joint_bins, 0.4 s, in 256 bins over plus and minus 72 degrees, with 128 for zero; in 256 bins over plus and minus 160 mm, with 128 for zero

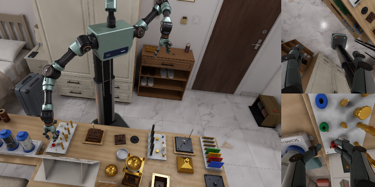R joints -22 52 62 60 -43 -66, 261 -664 71, 13 -14 -98, 74 68 0, 33, tips 0 -26 146, 12 24 147, -12 24 147. L joints 14 125 137 -55 75 -52, 313 326 581, 0 0 -100, 0 -100 0, 126, tips 0 75 145, 12 -74 147, -12 -74 147. Torso joints 942. Base. Camera 1280 -697 1377, -56 49 -67, 59 80 9

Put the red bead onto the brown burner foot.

128 128 129 126 127 136 68 128 128 128 128 128 128 128 128 128 128 128 128 128 128 128 255 128 128 128 128 128 128 128 128 128 128 128 128 128
